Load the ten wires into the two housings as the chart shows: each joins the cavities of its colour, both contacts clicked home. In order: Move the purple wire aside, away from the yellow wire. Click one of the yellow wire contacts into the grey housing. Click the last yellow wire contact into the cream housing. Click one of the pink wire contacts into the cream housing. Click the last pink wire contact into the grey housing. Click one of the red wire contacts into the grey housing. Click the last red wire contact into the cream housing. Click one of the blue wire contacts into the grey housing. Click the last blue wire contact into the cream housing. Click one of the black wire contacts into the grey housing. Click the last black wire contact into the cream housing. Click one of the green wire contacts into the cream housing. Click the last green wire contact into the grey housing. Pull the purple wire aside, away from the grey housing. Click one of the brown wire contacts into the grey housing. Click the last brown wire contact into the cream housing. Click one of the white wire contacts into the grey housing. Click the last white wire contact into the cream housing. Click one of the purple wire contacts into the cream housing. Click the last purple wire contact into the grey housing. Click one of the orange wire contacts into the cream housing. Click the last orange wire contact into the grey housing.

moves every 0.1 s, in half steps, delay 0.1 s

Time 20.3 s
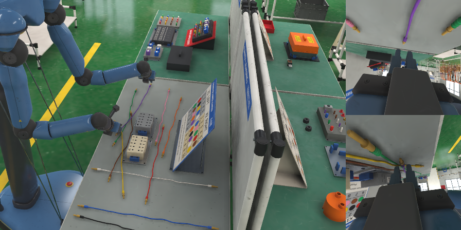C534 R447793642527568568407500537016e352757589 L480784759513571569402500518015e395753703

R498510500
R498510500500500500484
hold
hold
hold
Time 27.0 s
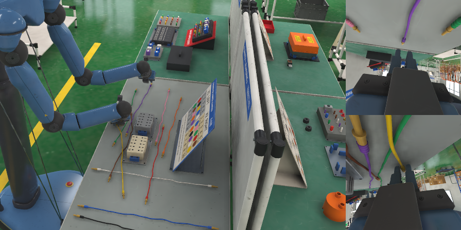C534 R442794660476577559408500462014e381753599 L480784759513571570402500518015e395753703

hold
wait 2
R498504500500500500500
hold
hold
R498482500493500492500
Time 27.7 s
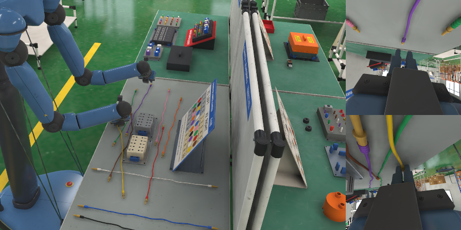C534 R442794660476576560408500462008e381753599 L480784759513571570402500518015e395753703

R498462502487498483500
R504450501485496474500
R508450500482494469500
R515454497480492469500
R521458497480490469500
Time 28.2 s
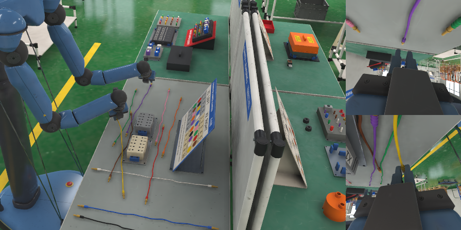C534 R443784660491587548411515458010e378754600 L480784759513571570402500518015e395753703

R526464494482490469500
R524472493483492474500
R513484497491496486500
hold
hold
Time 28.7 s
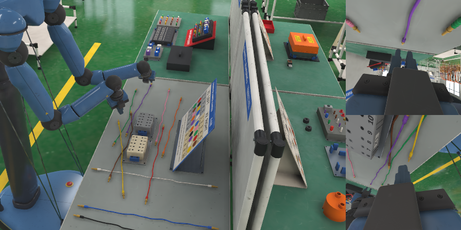C534 R448776659508593537418527449000e378753603 L480784759513571570402500518015e395753703

R496508501507506508516
R493516503511512515500
R491522504514514520500
R490524506518516522500
R492528507517518524500
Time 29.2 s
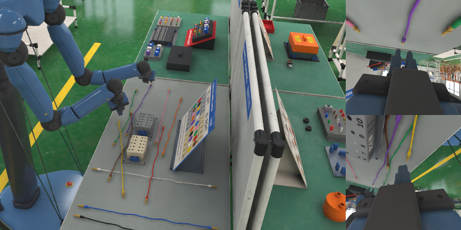C534 R446780660501590544411521459003e378754601 L480784759513571570402500518015e395753703

R493528505517518524500
R493528505518518522500
R495530503518518522500
R497528503516516520500
R497526503513514515500
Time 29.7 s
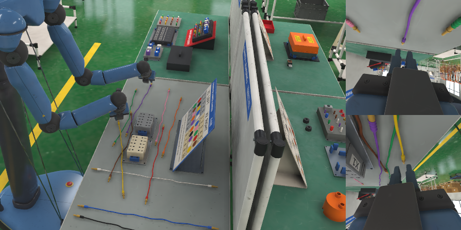C534 R445788661490580559403505477016e377754598 L480784759513571570402500518015e395753703

R498524502508508510500
R498524500
R500518500
R500512500
R500506500
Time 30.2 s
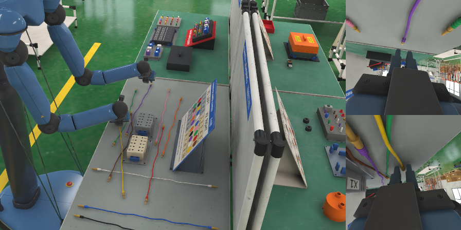C534 R445794661488576563402500482016e376754597 L480784759513571570402500518015e395753703

hold
hold
R500504500500500500484
hold
hold
R500504500498500500500
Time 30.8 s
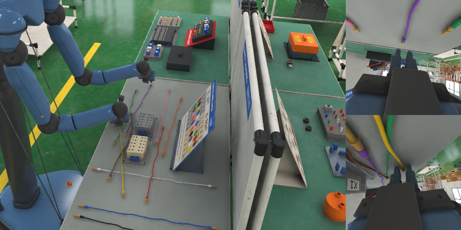C534 R445794661488576564402500482009e376754597 L480784759513571570402500518015e395753703

hold
hold
hold
hold
R500486500493500492500
R500466502485498484500
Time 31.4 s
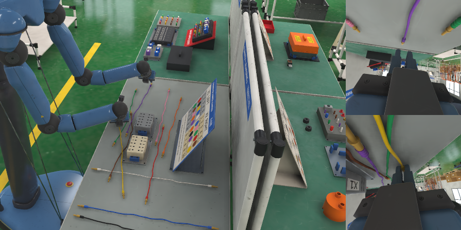C534 R445793661490578562402502482008e376755597 L480784759513571570402500518015e395753703

R502452500480496477500
R504450499479492473500
R511456498479490473500
R517462496477490472500
R520466494477490472500
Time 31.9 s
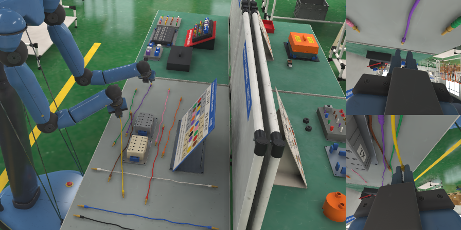C534 R447781661507589546406522473008e375754600 L480784759513571570402500518015e395753703

R522468495477490472500
R524470493477490472500
R525470491478488470500
R523472491476488470500
R523474491476490472500
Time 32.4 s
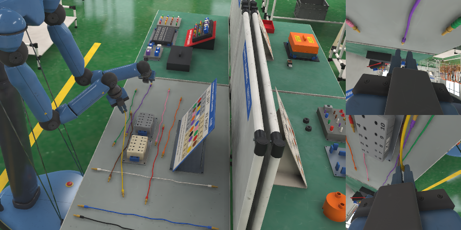C534 R453773659528592528418538457008e376754603 L480784759513571570402500518015e395753703

R522474493477488474500
R518474492477484476500
R516474491474482478500
R516472493474482480500
R513474495476482480500
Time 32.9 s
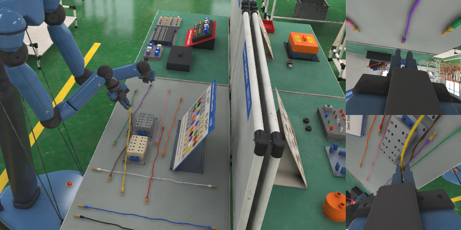C534 R459766656546588513436542436008e376753607 L480784759513571570402500518015e395753703

R513476497474482480500
R513480497473480482500
R515482497473480482500
R517488498473482482500
R517494498473482482500
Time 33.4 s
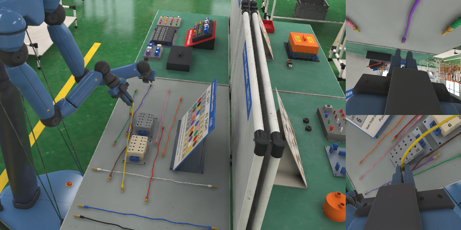C534 R463761656560580501456534417008e376753609 L480784759513571570402500518015e395753703

R521502499473480482500
R527510500473480482500
R537520500473480484500
R545530500472480488500
R551542499474480490500
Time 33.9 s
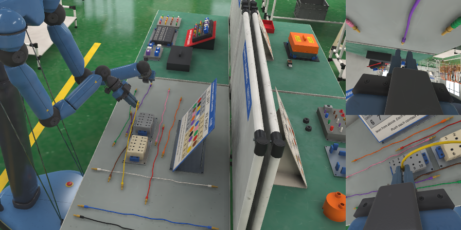C534 R472765656572569494478515404008e375753608 L480784759513571570402500518015e395753703

R553548500475482490500
R543542499481486494500
R529532500486490497500
R515518499
hold
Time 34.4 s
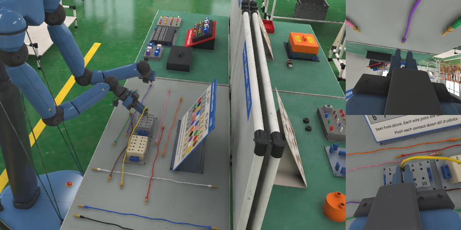C534 R482775656576564492489500401008e377752609 L480784759513571570402500518015e395753703

hold
hold
R500502500
R500506498
R498516498
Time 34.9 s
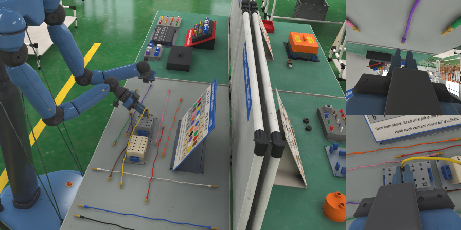C534 R482776655576564492489500401008e377752609 L480784759513571570402500518015e395753703

R498522500
R500516500
hold
hold
hold
R500516500
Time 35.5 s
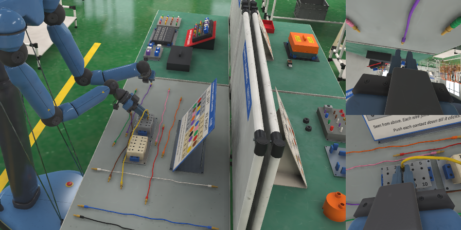C534 R482778655576564492489500401008e377753609 L480784759513571570402500518015e395753703

R498524500
R498526502501500504500
R498530502500500508500
R498530500
R498522500
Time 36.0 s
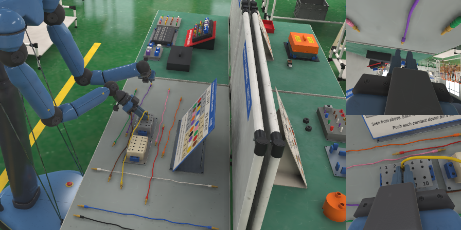C534 R482781655576564492489500401008e377752609 L480784759513571570402500518015e395753703

hold
hold
R500512500501500504500
R500504500500498502510
R500502500500498502504
hold
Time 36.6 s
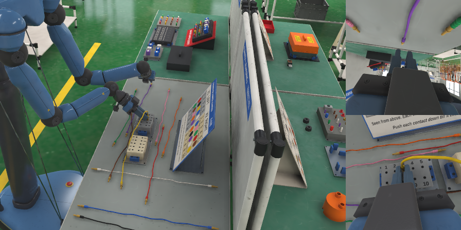C534 R482781655576564492490500401014e376753609 L480784759513571570402500518015e395753703

hold
hold
hold
hold
hold
R496498501
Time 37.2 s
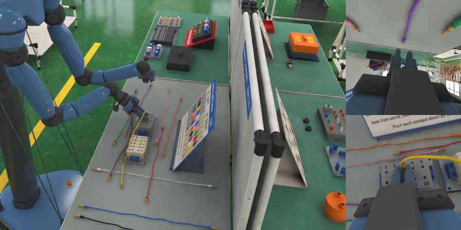C534 R482781655576564492490500401012e377753609 L480784759513571570402500518015e395753703

R473486502500500498500
R452470504
R452440506500500502500
R461414508497498505500
R481398504492494507500
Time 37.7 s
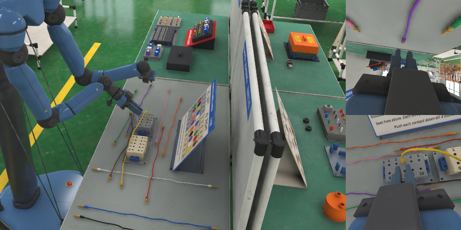C534 R472769657576565492491499400012e373754608 L480784759513571570402500518015e395753703

R497398495488492510504
R497418479480488514500
R487442466474484517500
R479468454470484516500
R473486447470484516500
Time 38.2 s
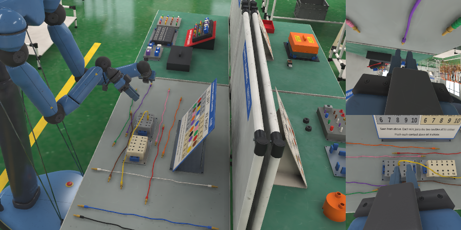C534 R469750650568572488504479402016e379751612 L480784759513571570402500518015e395753703

R470500442470482514500
R473508437468482513500
R480514434468482513500
R486512435470482514500
R494508435470484516500
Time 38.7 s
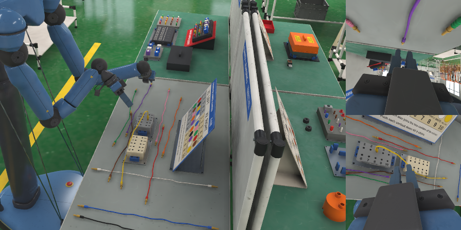C534 R462752633562575478525454415016e375754606 L480784759513571570402500518015e395753703

R497504438470484516500
R501500441470482516500
R500496443469482518500
R498496444471484518500
R494498445472484516500
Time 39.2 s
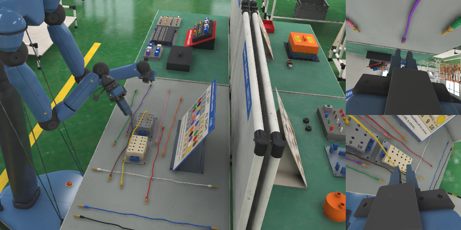C534 R462752616554577466547439436016e375754603 L480784759513571570402500518015e395753703

R487502446471482518500
R483504447473482521500
R479508446475484521500
R479510446475484521500
R481512447476482523500
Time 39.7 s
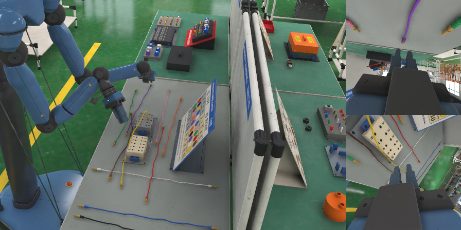C534 R458754602547576455567437462016e372755599 L480784759513571570402500518015e395753703

R484512445476484525500
R490512443476484525500
R495514439478484526500
R502514437480484526500
R506512436481484529500
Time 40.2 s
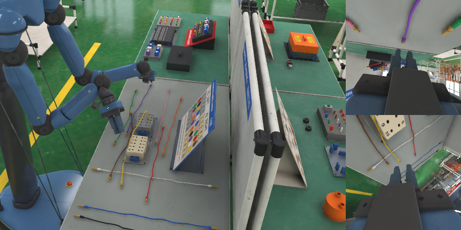C534 R456757585536576446586450487016e371756595 L480784759513571569402500518015e395753703

R510512437485486531500
R513516441487488532500
R514522448488488534500
R510530455490490535500
R508546465491490533500
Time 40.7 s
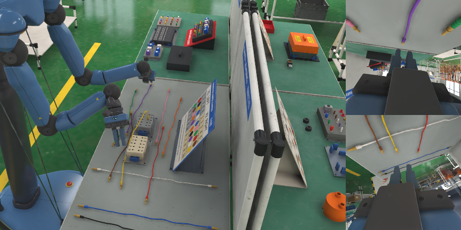C534 R459763570518578440598479503016e378754594 L480784759513571569402500518015e395753703

R505562477491492533500
R502564490494494525500
R500558502497496516500
R499534504498498508500
R498510502
